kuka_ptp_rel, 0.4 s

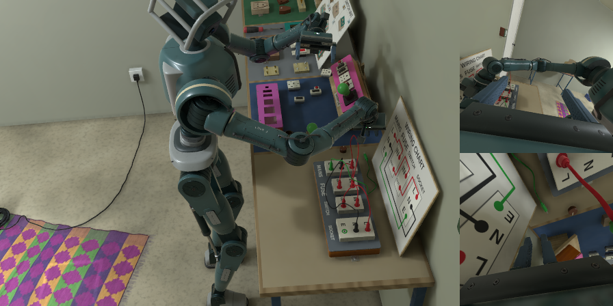R joints 69 22 -73 65 77 -63 143, 621 -67 969, 26 38 -89, -95 28 -15, 19. L joints 42 30 -21 102 -59 75 -42, 431 59 1230, -15 -99 -7, -98 14 14, 110. Torso joints 487. Base. Camera 200 -1568 2320, -5 73 -68, 100 -2 -9

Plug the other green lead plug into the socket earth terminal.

R: PTP_REL {A1 -5.60, A2 -6.24, A3 2.29, A4 -11.62, A5 2.30, A6 4.19, A7 0.49}
L: PTP_REL {A1 -0.01, A2 0.00, A3 0.00, A4 -0.07, A5 0.02, A6 0.03, A7 -0.06}
